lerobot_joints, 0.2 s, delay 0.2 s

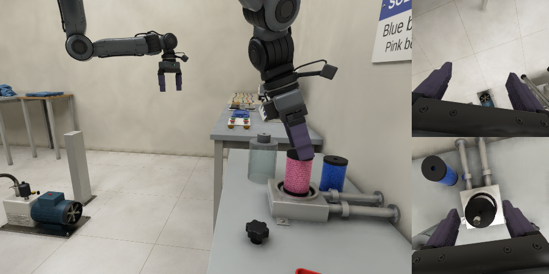R joints 23 62 -55 77 -36 -30 -64, 452 -535 145, 30 -22 -93, -57 -82 1, 74. L joints -4 -1 -4 106 11 -101 108, 409 220 220, 1 -5 -100, -90 -43 1, 94. Torso joints 685. Base. Camera 67 -870 297, 42 87 -27, 90 -43 0
{"right_j1.pos": 22.8, "right_j2.pos": 62.0, "right_j3.pos": -54.6, "right_j4.pos": 77.1, "right_j5.pos": -36.0, "right_j6.pos": -30.2, "right_j7.pos": -63.9, "right_grip.pos": 79, "left_j1.pos": -4.1, "left_j2.pos": -0.6, "left_j3.pos": -4.2, "left_j4.pos": 105.6, "left_j5.pos": 11.2, "left_j6.pos": -100.7, "left_j7.pos": 108.4, "left_grip.pos": 100, "t1.pos": 684.8, "forward.pos": 0.0, "left.pos": 0.0, "turn_left.pos": 0.0}

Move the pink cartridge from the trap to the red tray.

{"right_j1.pos": 22.6, "right_j2.pos": 59.2, "right_j3.pos": -55.8, "right_j4.pos": 72.8, "right_j5.pos": -32.7, "right_j6.pos": -29.5, "right_j7.pos": -66.5, "right_grip.pos": 79, "left_j1.pos": -4.0, "left_j2.pos": -0.6, "left_j3.pos": -4.1, "left_j4.pos": 105.5, "left_j5.pos": 11.2, "left_j6.pos": -100.7, "left_j7.pos": 108.4, "left_grip.pos": 100, "t1.pos": 684.8, "forward.pos": 0.0, "left.pos": 0.0, "turn_left.pos": 0.0}
